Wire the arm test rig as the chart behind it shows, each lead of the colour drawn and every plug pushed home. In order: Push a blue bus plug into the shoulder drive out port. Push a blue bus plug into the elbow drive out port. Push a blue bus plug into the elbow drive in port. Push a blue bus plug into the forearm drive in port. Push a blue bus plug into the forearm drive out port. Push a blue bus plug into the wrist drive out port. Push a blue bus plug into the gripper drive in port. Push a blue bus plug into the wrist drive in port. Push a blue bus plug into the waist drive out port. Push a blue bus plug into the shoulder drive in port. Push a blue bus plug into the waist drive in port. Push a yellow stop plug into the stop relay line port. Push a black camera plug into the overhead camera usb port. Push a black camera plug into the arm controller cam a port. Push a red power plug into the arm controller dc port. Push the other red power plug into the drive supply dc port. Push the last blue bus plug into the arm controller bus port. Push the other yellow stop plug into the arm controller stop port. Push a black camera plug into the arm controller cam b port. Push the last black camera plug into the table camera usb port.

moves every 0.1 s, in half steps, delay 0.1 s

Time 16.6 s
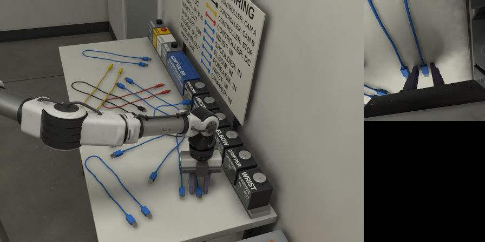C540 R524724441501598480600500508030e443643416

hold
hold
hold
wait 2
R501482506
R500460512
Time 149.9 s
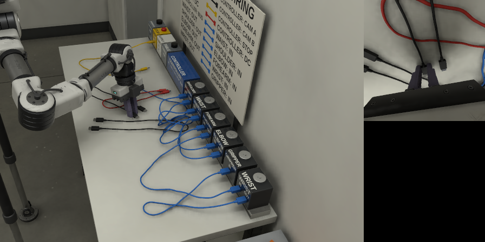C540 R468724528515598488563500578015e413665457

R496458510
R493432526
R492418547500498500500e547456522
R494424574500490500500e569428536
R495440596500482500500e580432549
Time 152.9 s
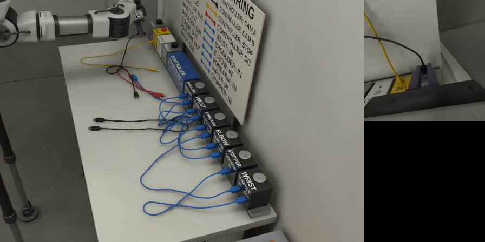C540 R465714661521598507468500595015e452654566

hold
hold
R509500496501500498500
R519502493502500497500
R522502495
R516502501
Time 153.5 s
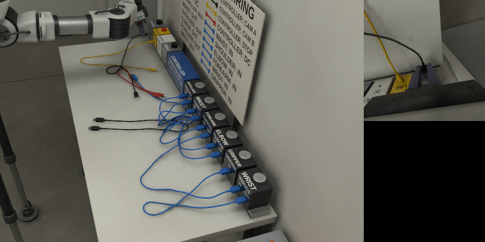C540 R468715660523597508468500595015e452654564

R513500506
R517500506
R522500506
R525500506
hold
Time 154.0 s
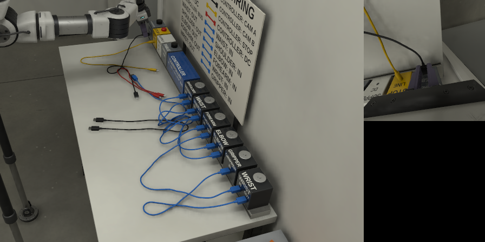C540 R471714661521597507468500595015e452654566

hold
hold
R507500500
R501500498
R499500497
hold
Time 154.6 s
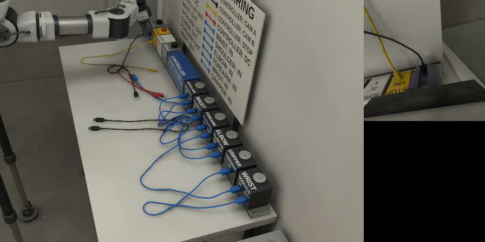C540 R471714661522597508468500595015e452654565

hold
R499500497500500500515
hold
hold
hold
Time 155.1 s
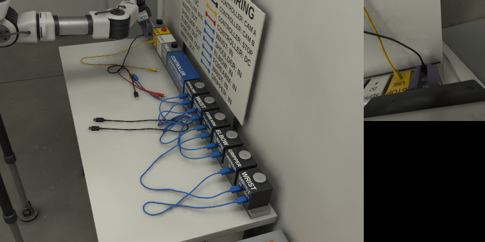C540 R471714661523597508467499595025e452654565

hold
hold
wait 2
R494480499
R486462492500502500500e505478491
R473456467500506500500e513472471
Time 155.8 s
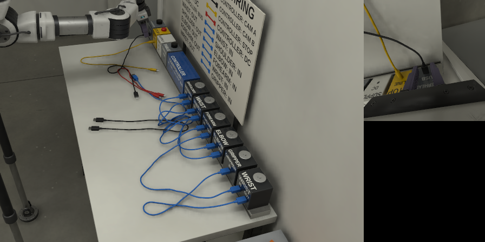C540 R469711660523597508468499595030e452652564

R468466438499510502500
R488482410501516503500
R511492394500520504500
R527502385500524504500e518504398
R529502384498524503500e512502397
